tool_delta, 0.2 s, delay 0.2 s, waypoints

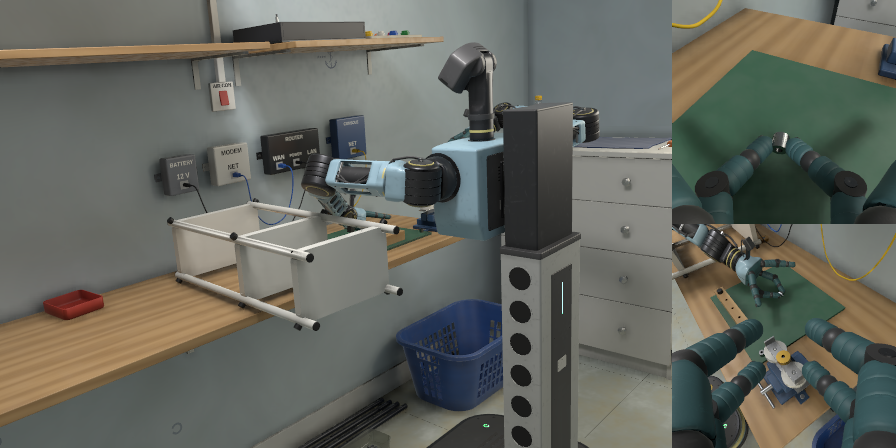R 372 286 2150, -87 46 -19, -17 9 98, 29, tips 18 -22 131, 19 23 131, -19 22 131, -19 -23 131. L 50 493 2061, 33 39 86, 93 0 -36, 112, tips 19 92 115, 19 -92 115, -19 -16 133, -19 8 131. Base. Camera 1346, -2 23 97, 100 8 0

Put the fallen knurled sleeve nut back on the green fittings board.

R500500500500499500501t500499500i500500500m500500500r500500500 L487499506500500500500t500500499i500500500m500514495r500487494 B501499500
